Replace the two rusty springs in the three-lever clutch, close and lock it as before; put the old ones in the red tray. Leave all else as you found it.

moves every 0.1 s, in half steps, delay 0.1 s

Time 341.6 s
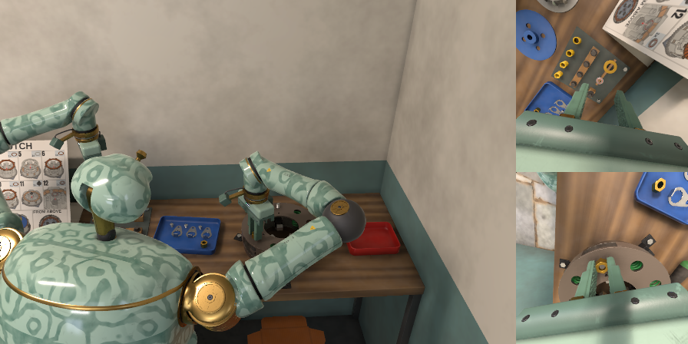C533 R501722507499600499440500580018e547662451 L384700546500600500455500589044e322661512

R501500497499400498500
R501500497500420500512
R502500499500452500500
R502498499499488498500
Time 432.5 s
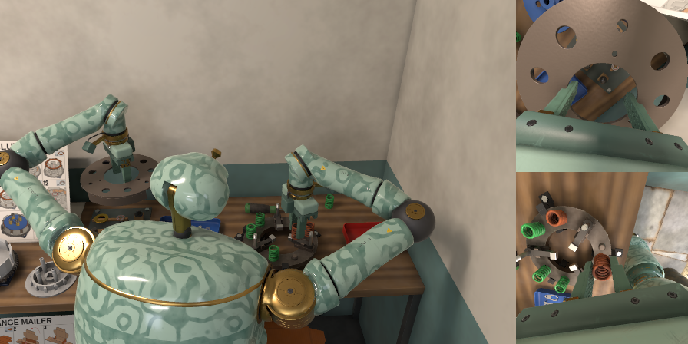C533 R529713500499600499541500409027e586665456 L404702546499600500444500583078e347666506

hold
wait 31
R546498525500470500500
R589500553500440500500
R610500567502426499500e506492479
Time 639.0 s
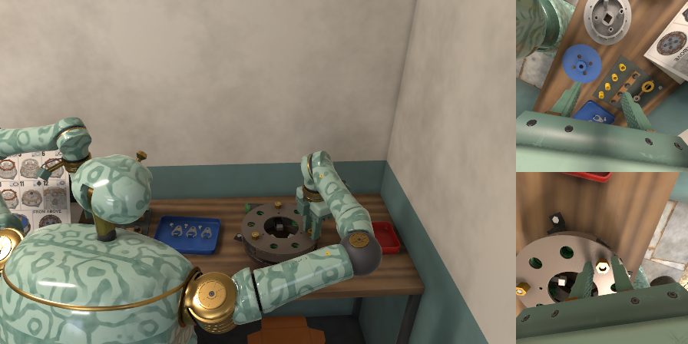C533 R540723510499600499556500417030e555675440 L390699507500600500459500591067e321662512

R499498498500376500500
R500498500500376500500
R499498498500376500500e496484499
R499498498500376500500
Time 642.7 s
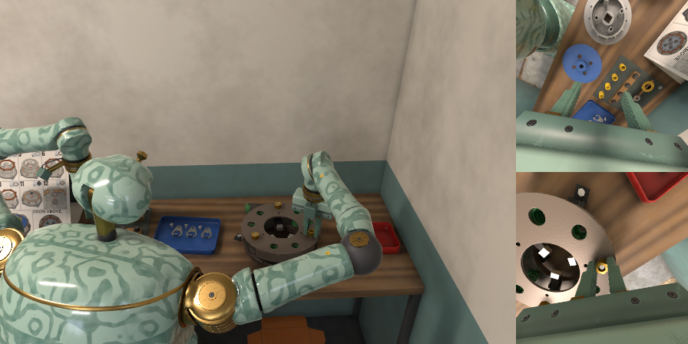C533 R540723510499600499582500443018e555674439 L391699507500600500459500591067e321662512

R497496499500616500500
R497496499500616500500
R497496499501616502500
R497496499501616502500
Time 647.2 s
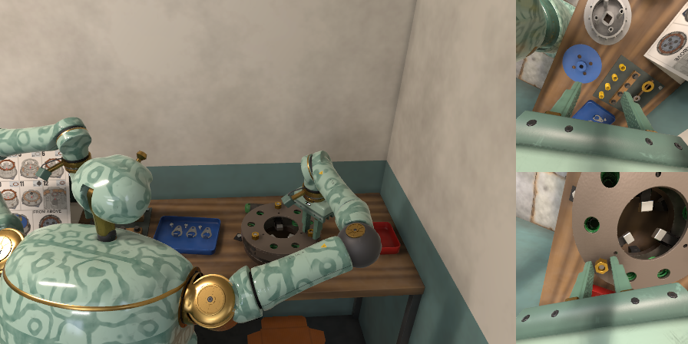C533 R540723509499600499435500576018e553668439 L391699507500600500459500591067e321662512

R500498500500556500500
R500498500500592500500e500500500
R500498500500612500500
R499498498500616500500
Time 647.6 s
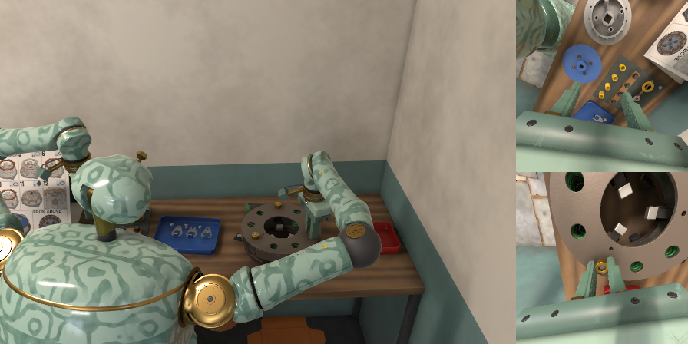C533 R540723509499600499477501597018e553668439 L391699507500600500459500591067e321662512

R499498498500616500500
R497498499500616500500
R497498499500616500500
R497498499500616500500
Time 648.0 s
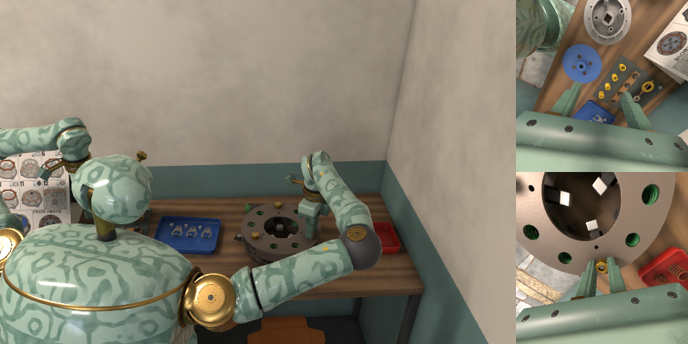C533 R540723509499600499557501582018e554670439 L391699507500600500459500591067e321662512

R497498499500616500500e501504502
R497498499500616500500
R497498499500616500500
R497498499500616500500
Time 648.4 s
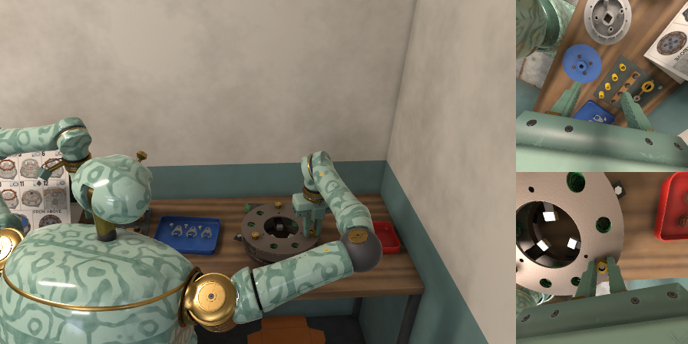C533 R540723510499600499600501502018e554672439 L391699507500600500459500591067e321662512

R497498499500618500500
R497498499500616500500
R497498499500616500500e503504501
R497498499500616500500
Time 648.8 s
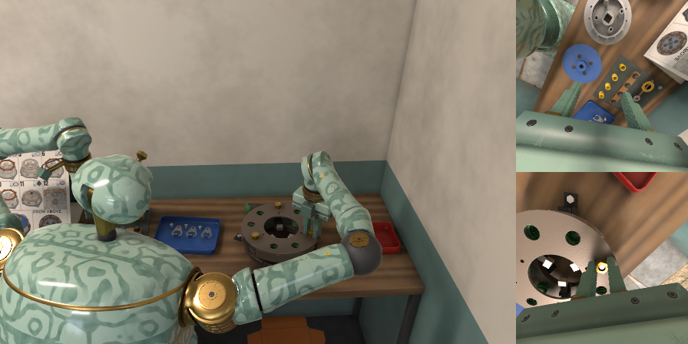C533 R540723509499600499575500434018e555674440 L391699507500600500459500591067e321662512

R497500499500616500500
R497500499501616502500
R497500499501616502500
R497500499498616501500
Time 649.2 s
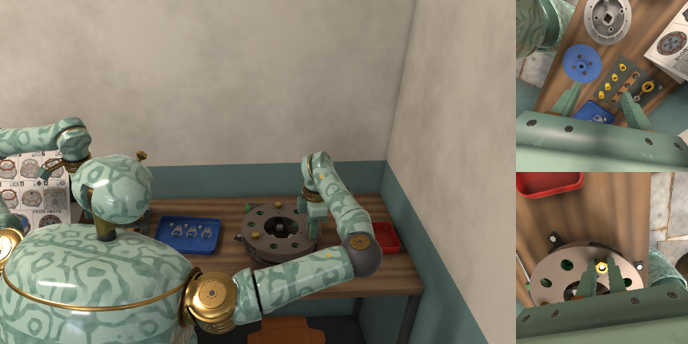C533 R540723509499600499501499400018e555676440 L391699507500600500459500591067e321662512

R496500499500616500500
R496500499501616502500e501504502
R496500499501616502500
R497500499500614500500
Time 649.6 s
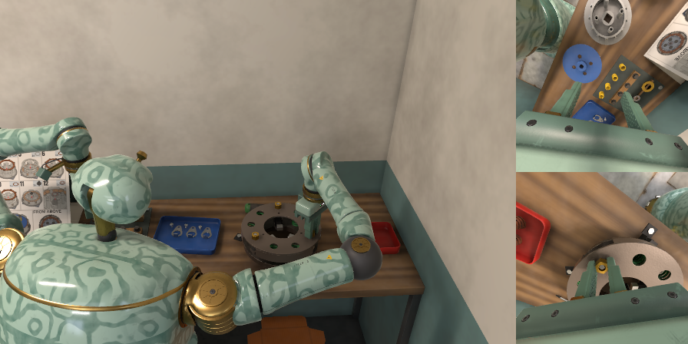C533 R540723509499600499426499433018e555678440 L391699507500600500459500591067e321662512

R497500499501600502500
R498500501501580502512
R498498501500548500500
R498498501500512500500
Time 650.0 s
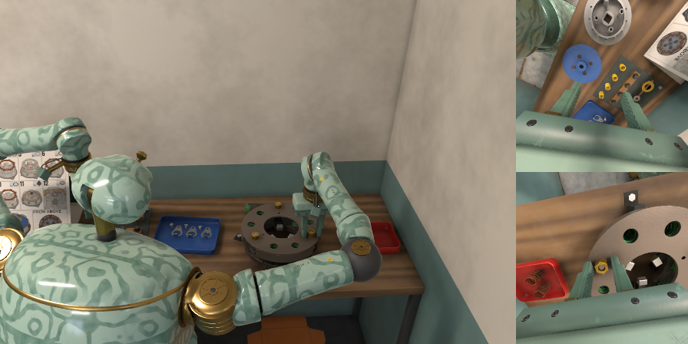C533 R540723510499600499400499492030e556680440 L390699507500600500459500591067e321662512

R497500499500456500500
R499500498500406500500
R499498498500380500500
R499498498500376500500
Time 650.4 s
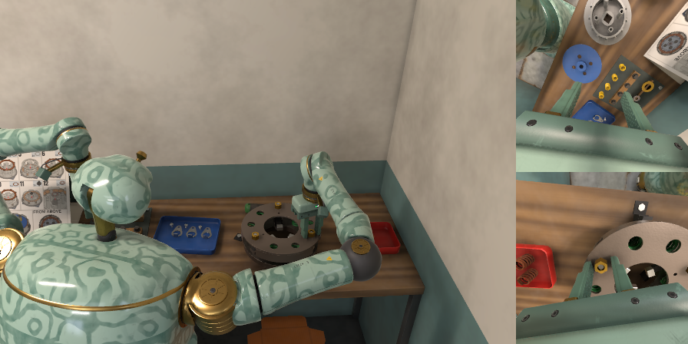C533 R540723510499600499412499453030e556679441 L390699507500600500459500591067e321662512

R500498500500376500500
R500498500500376500500
R499498498500376500500e499484496
R499498498502376499500
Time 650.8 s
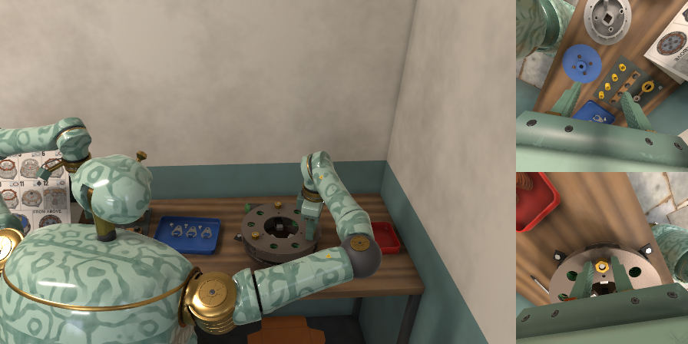C533 R540723510499600498481498402030e555677440 L390699507500600500459500591067e321662512

R500498500502376499500
R500500500500376500500
R499500498500376500500
R499498498500376500500
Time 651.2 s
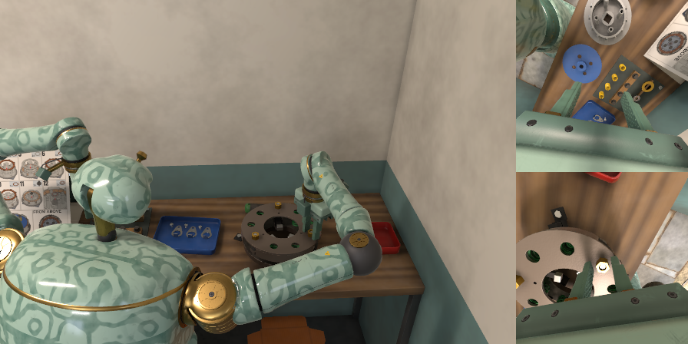C533 R540723510499600499565499424030e555675440 L391699507500600500459500591067e321663512

R501498497500376500500
R500498500500376500500e496486499
R500498500501376502500
R499498498501376502500
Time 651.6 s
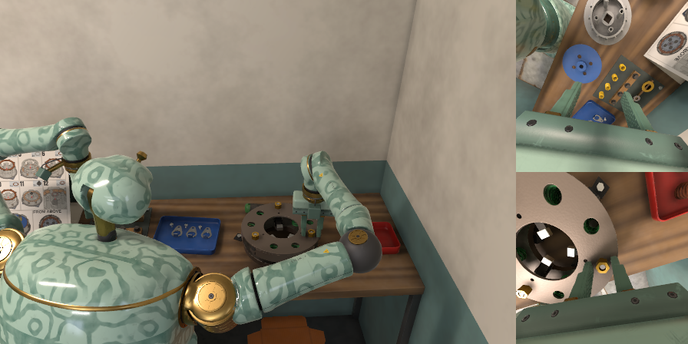C533 R540723510499600499600501504030e554672440 L391699507500600500459500591067e321663512

R499498498502376499500
R499498498502376499500
R500500500500376500500
R500500500500376500500e496484499
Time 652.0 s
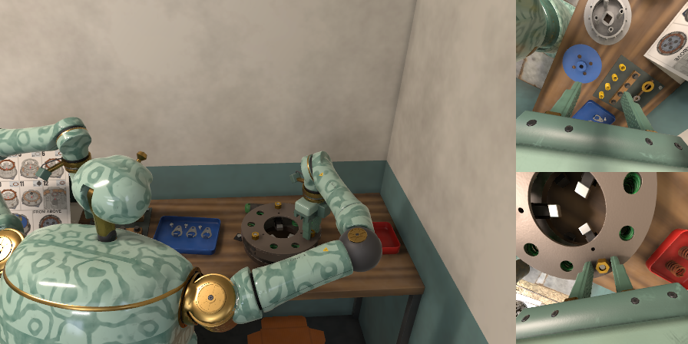C533 R540723509499600499559501580030e554671439 L390699507500600500459500591067e321663512

R500498500500376500500
R499498498500376500500
R499500498500376500500
R500500500500384500500
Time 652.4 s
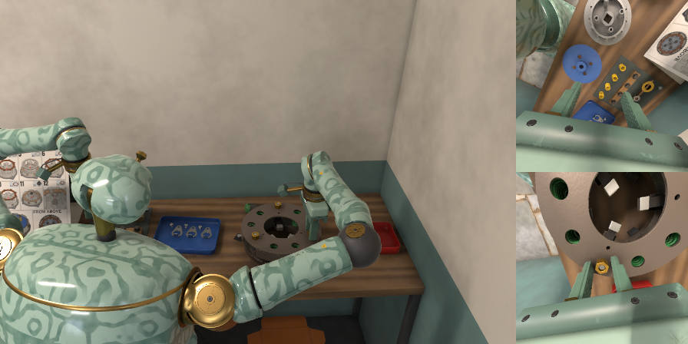C533 R540723510499600499464501593030e553668439 L390699507500600500459500591067e321662512

R499498498500426500500
R499498498500472500500
hold
R500498500500500500500
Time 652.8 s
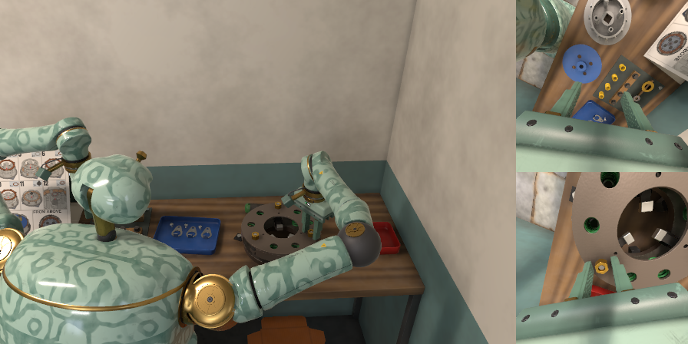C533 R540723510499600499435500576030e553668439 L390699507500600500459500591067e321662512

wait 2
R499500498500500500470
R499500498500508500500
R499500498500548500500
R500498500500592500500
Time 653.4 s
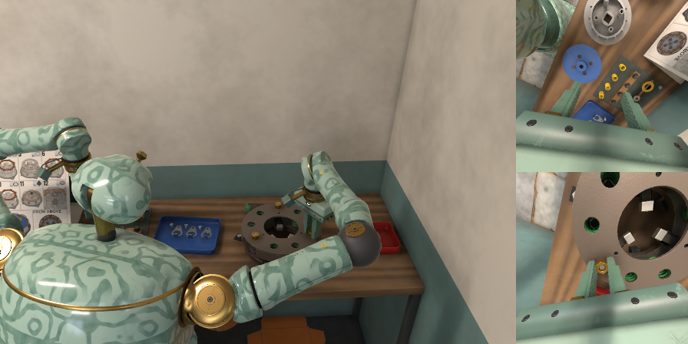C533 R540723509499600499436500577018e553668439 L391699507500600500459500591067e321662512

R500498500500612500500
R500498500500616500500
R500500500500618500500e502506499
R500500500500618500500
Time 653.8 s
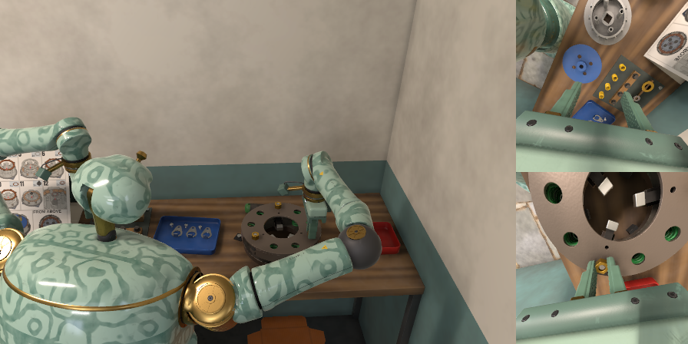C533 R540723509499600499504501600018e554670439 L390699507500600500459500591067e321662512

R499500498500618500500
R499500498500618500500
R499500498500616500500
R499500498500616500500e499502504
